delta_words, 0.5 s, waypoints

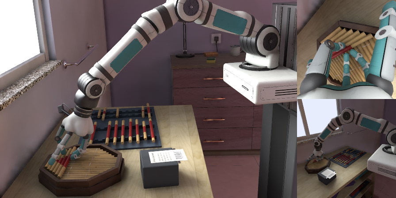R -291 523 1052, -38 93 -1, 93 38 -3, 21, tips 0 -19 146, 106 -35 135, 11 15 146, -11 15 146, -106 -34 135. Base. Camera 588, -1 31 95, 100 4 0

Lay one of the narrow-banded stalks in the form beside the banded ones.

R right 29 up 26 away 34 tipnear 8 cw 24 tipright 3 close 4t500504498i506497494m498497499r502497499l494498496 B500500500
